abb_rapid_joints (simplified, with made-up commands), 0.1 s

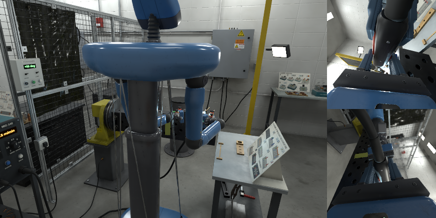R joints 24 -4 102 86 -91 6, 476 -146 250, 40 91 -7, 0 8 100, 39. L joints -23 9 81 97 -43 -3, 551 -149 250, 41 -91 8, 0 -9 -100, 46. Torso joints 657. Base. Camera -937 -372 791, 90 29 -31, 31 -95 1
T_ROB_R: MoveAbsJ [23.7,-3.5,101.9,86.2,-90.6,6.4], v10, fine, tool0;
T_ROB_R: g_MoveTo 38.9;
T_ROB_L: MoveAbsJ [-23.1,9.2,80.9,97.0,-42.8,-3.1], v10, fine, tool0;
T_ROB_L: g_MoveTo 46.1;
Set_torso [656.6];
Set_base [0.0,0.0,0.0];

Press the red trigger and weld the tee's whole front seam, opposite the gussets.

T_ROB_R: MoveAbsJ [23.7,-3.5,101.9,86.9,-90.8,6.2], v30, fine, tool0;
T_ROB_R: g_MoveTo 29.0;
T_ROB_L: MoveAbsJ [-23.2,9.0,80.9,97.3,-42.7,-3.8], v20, fine, tool0;
T_ROB_L: g_MoveTo 37.4;
Set_base [-0.1,0.0,0.0];
